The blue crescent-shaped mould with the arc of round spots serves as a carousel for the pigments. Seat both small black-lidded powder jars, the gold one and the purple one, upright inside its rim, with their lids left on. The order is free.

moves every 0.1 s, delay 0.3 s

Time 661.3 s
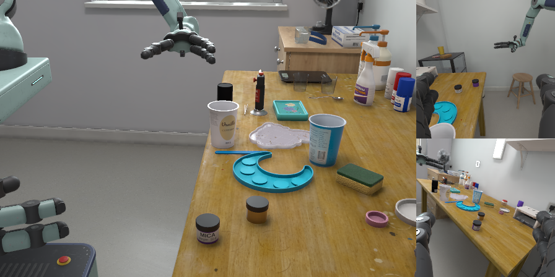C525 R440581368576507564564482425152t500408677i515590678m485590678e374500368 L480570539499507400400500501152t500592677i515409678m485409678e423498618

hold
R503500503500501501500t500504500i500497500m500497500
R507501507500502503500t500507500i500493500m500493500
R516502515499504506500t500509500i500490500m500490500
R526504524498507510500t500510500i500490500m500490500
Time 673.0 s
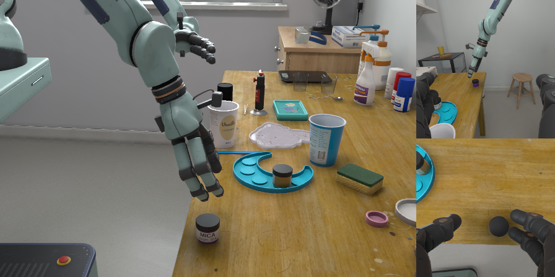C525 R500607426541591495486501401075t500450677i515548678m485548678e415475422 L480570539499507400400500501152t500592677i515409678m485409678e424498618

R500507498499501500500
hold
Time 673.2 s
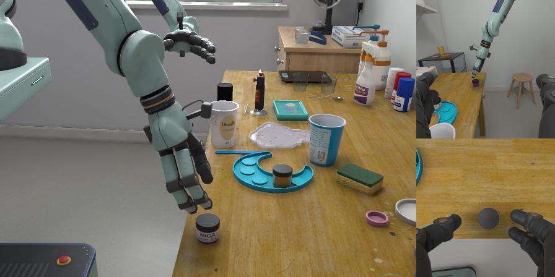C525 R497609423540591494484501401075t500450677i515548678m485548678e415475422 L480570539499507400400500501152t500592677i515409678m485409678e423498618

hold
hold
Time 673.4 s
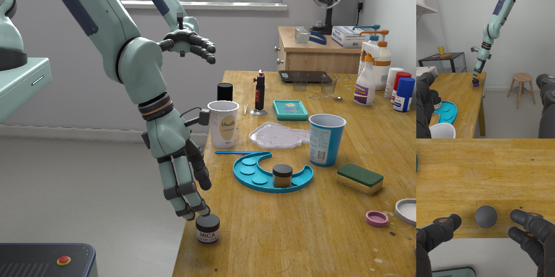C525 R497612422540591493483500401075t500450677i515548678m485548678e417476424 L480570539499507400400500501152t500592677i515409678m485409678e423498618

hold
R501506500t500504500i500496500m500497500
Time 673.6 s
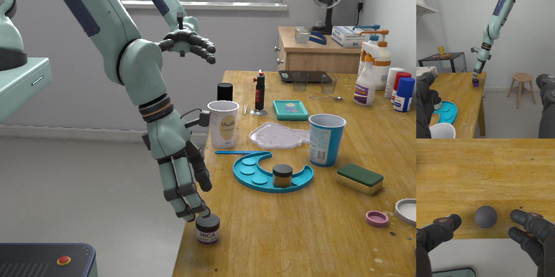C525 R497612422540591493483500401075t500450677i515548678m485548678e418476425 L480570539499507400400500501152t500592677i515409678m485409678e423498618

R502513500t500505500i500495500m500495500
R504522500t500505500i500495500
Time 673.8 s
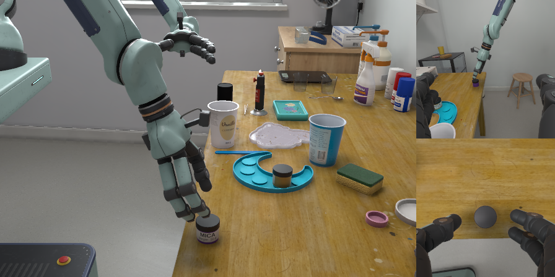C525 R497612422540591493483500401075t500450677i515548678m485548678e418476425 L480570539499507400400500501152t500592677i515409678m485409678e423498618

R506527500t500505500i500495500m500495500
R506526499t500505500i500495500m500495500
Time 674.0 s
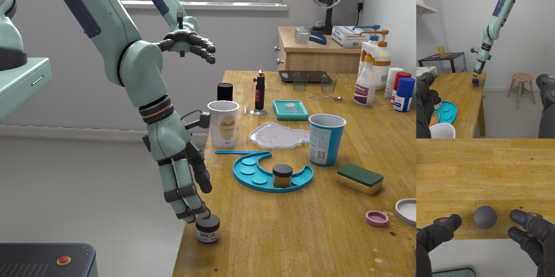C525 R497614422540591493483500401070t500453677i515545678m485546678e419477426 L480570539499507400400500501152t500592677i515409678m485409678e423498618

R505520499t500505500i500495500m500495500
R503513499500500500500t500505500i500494500m500495500
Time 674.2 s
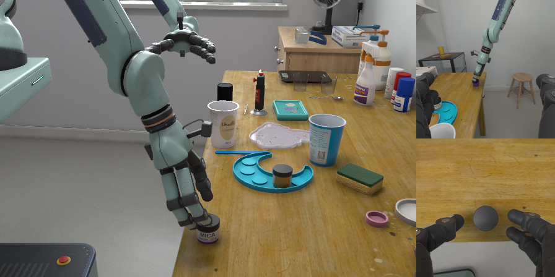C525 R498620422540591493483500401065t500456677i515543678m485544678e424481430 L480570539499507400400500501152t500592677i515409678m485409678e423498618

R502508500t500505500i500494500m500495500
Rt500505500i500494500m500495500
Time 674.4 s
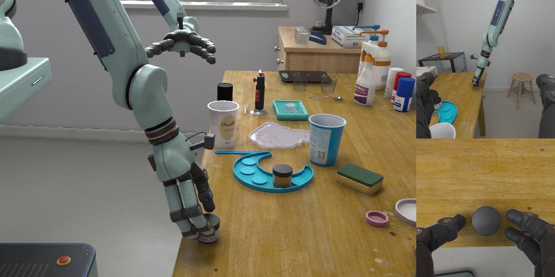C525 R499625421540591493483500401059t500459677i515540678m485541678e427484435 L480570539499507400400500501152t500592677i515409678m485409678e423498618

Rt500505500i500494500m500495500
Rt500505500i500494500m500495500
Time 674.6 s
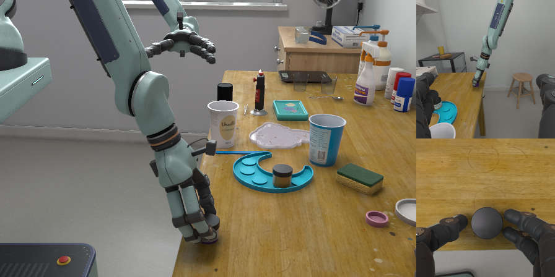C525 R500626422540591493483500401054t500461677i515537678m485539678e428485436 L480570539499507400400500501152t500592677i515409678m485409678e423498618

Rt500505500i500494500m500495500
Rt500500499i500499499m500495500
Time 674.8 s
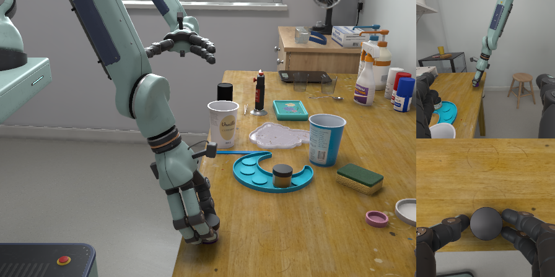C525 R500627421540591493483500401046t500465677i515532678m485535678e429486436 L480570539499507400400500501152t500592677i515409678m485409678e423498618

Rm500495500
Rm500495500
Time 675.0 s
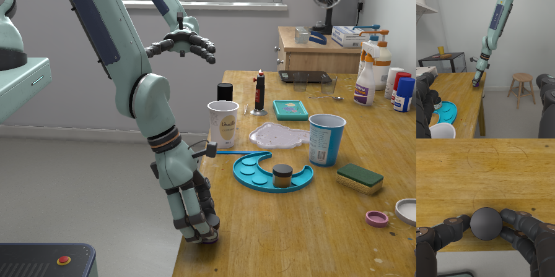C525 R500627421540591493483500401042t500467677i515531679m485532678e429486436 L480570539499507400400500501152t500592677i515409678m485409678e423498618

Rm500495500
Rt500503500i500498500m500499500
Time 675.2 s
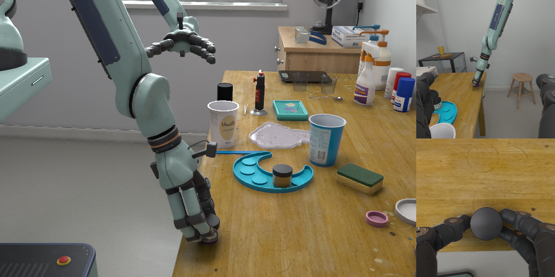C525 R500627421540591493483500401042t500466676i515531678m485529678e429486436 L480570539499507400400500501152t500592677i515409678m485409678e423498618

Rt500508499i500495499m500497499
Rt500512497i500491498m500493497
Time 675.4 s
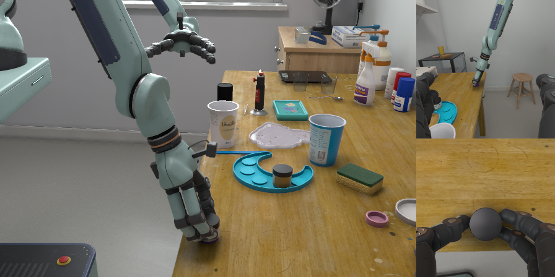C525 R500627421540591493483500401042t500465676i515531678m485528678e429486436 L480570539499507400400500501152t500592677i515409678m485409678e423498618

R500497500t500511497m500492497
R500491500t500511497i500490497m500491497
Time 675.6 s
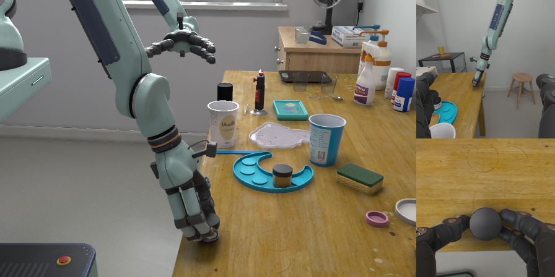C525 R500627421540591493483500401041t500466676i515530678m485528678e429486436 L480570539499507400400500501152t500592677i515409678m485409678e423498618

R502482506500499500500i500490498m500491498e487490478
R507475519500497500500
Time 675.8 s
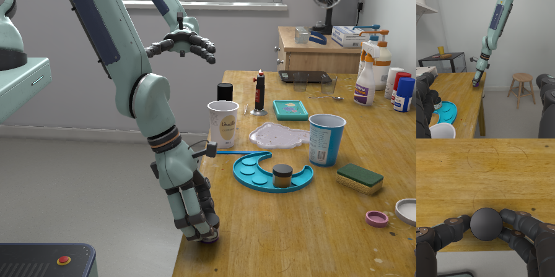C525 R500626422540591493483500401038t500468676i515530678m485527678e429486436 L480570539499507400400500501152t500592677i515409678m485409678e423498618

R512474533500495500500
R516478543500494500500
